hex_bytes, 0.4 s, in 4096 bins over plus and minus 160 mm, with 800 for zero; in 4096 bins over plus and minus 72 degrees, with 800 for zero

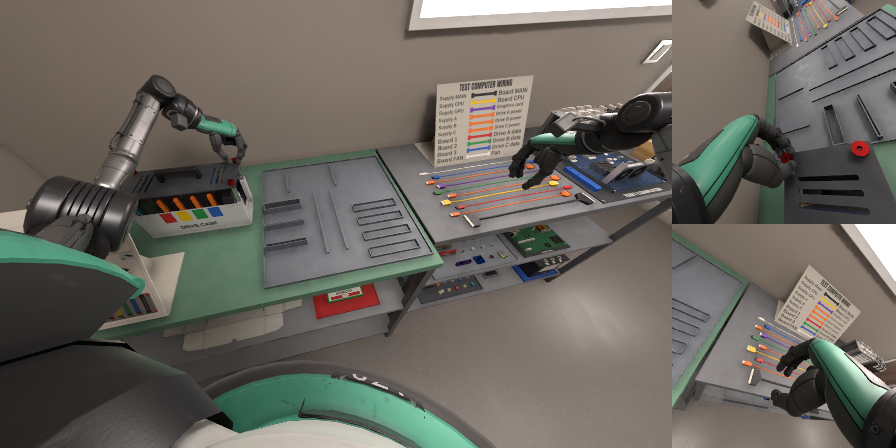R 433 335 418, 1 100 0, 2 0 100, 28, tips 15 25 124, 24 68 125, 7 68 125, -10 40 66, -21 39 60. L -309 390 586, -2 100 1, -84 -2 -54, 9, tips 17 -32 124, 24 -54 125, 6 -58 124, -10 -41 58, -21 -40 53. Base. Head 17 49. Camera 571, -1 77 64, 100 1 0

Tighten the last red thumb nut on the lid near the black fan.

800800800800800800B658008008008008008008008008008008008008008008008008008008098018B4FFF7DF7FA7FC8008008008008008008027ED7DE7F97F17EC800800800800800
